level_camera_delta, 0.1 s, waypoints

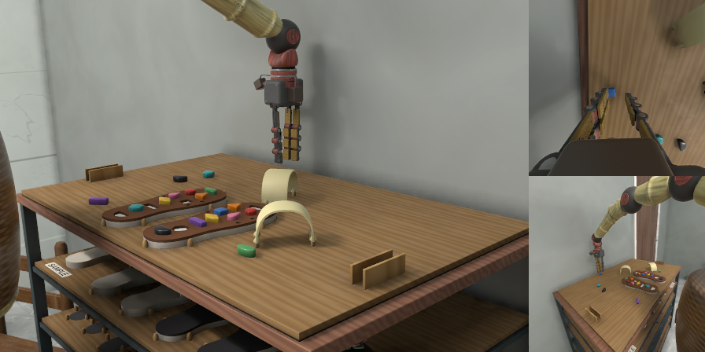R 41 298 1460, -1 100 -1, -68 -1 -73, 33. Base. Camera 369, -1 24 97, 100 3 0

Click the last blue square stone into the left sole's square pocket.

R510504509501496499500 B500500500
